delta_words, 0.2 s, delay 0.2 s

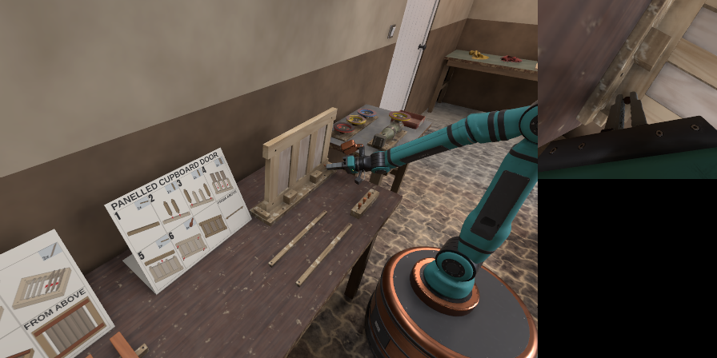R 306 722 1126, -89 33 32, -46 -71 -54, 11. Base. Camera 774, 2 58 82, 100 -3 0

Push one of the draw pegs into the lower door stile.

R left 10 away 8 close 11
